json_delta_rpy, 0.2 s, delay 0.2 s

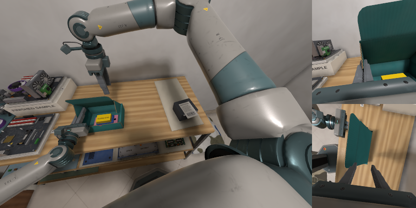R 597 35 249, 3 6 -100, 97 -26 2, 56. L 631 218 110, 96 -26 -10, -26 -97 0, 2. Base. Head -24 50. Camera 125 -29 607, 58 -26 -77, -40 -92 0

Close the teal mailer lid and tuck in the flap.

{"right": {"position": {"x": -13.5, "y": 7.9, "z": -2.8}, "rotation": {"roll": -0.4, "pitch": 0.4, "yaw": 0.2}}, "left": {"position": {"x": 0.6, "y": 0.4, "z": 0.2}, "grip": 0.00}}
